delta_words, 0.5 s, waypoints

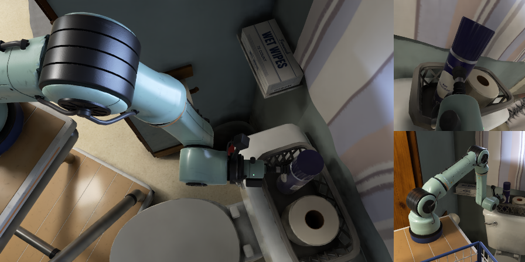R 149 663 160, 100 -1 -5, -5 -58 -81, 0. Camera 1598, -7 93 36, 100 8 0

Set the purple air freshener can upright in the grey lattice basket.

R right 1 down 2 near 1 tipaway 0 open 40
